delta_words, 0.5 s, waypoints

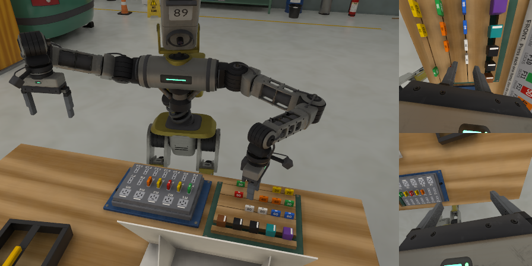R -442 475 835, 0 100 0, -99 0 12, 110. L 178 690 726, 0 100 0, -50 0 -87, 37. Base. Camera 790, 1 55 84, 100 -1 0

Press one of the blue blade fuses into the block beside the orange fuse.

R right 0 L right 73 down 27 near 21 ccw 16 B500500500
